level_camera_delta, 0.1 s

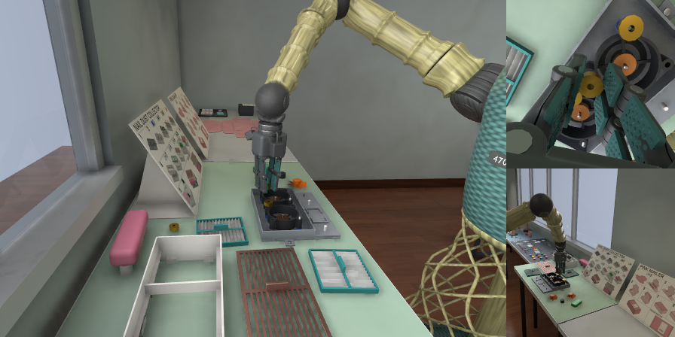R 50 331 737, 0 100 1, 88 0 47, 21. Base. Camera 426, 1 36 93, 100 -4 0

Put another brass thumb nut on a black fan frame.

R523493500500465499496
